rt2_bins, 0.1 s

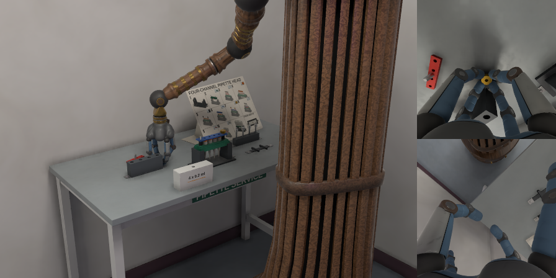R 470 -205 169, 0 -1 -100, 91 42 0, 32, tips 0 -25 163, 146 0 157, 0 26 163, -146 0 157. L 476 527 19, 0 0 -100, 34 -94 0, 22, tips 0 21 179, 20 0 180, 0 -20 179, -20 0 180. Base. Camera -1631 800 909, 91 -21 -35, -23 -97 -1

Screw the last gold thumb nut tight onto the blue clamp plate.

0 128 128 128 128 128 128 213 128 128 128 128 128 128 128 128 128 128 128 128 128 128 128 128 128 128 250 128 126 126 125 128 126 128 132 125 132 128 126 128 128 128
